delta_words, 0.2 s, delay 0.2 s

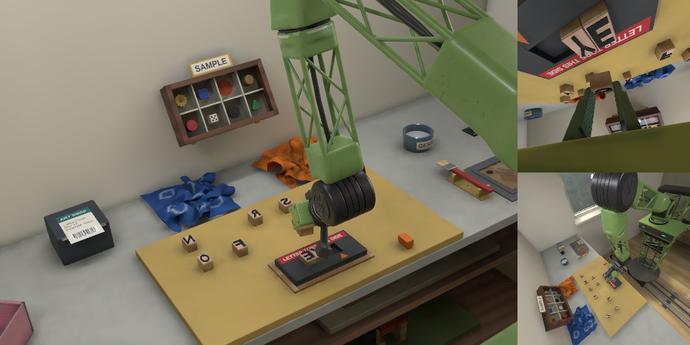R 38 848 1161, -28 70 66, -94 -6 -33, 30. Base. Camera 934, -4 52 85, 100 7 0

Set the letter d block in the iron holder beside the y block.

R right 13 near 8 cw 18 tipleft 1 close 5 B500500500
